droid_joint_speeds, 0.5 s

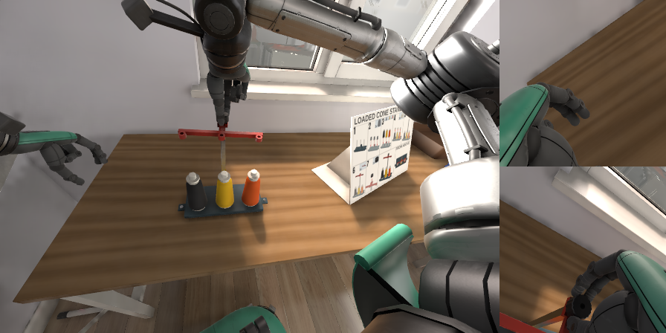R joints 123 49 -88 117 73 -101 91, 502 -160 290, 1 1 -100, 89 -46 1, 21, tips 14 29 124, 24 64 125, 6 66 125, -10 42 57, -22 41 52. L joints 92 54 -79 93 90 -55 12, 600 160 143, -11 -19 -98, -88 48 0, 58, tips 15 -10 125, 24 -83 126, 6 -83 126, -10 -40 66, -22 -40 59. Torso joints 187. Base. Head -28 34. Camera 164 -40 476, 61 -38 -69, -45 -89 9

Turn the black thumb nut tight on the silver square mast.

[0.00, -0.01, 0.00, 0.00, -0.01, -0.01, 0.01, 0.94, 0.002, 0.009, -0.002, -0.002, -0.005, -0.001, 0.000, -0.006, -0.002, -0.002, 0.003, -0.002, 0.000, 0.000, 0.000, 0.00, 0.00, 0.00, 0.00, 0.00, 0.00, 0.00, 0.39, 0.000, 0.000, 0.000, 0.000, 0.000, 0.000, 0.000, 0.000, 0.000, 0.000, 0.000, 0.000, 0.000, 0.000, 0.000, 0.000, 0.000, 0.000, 0.000, 0.00, 0.00]
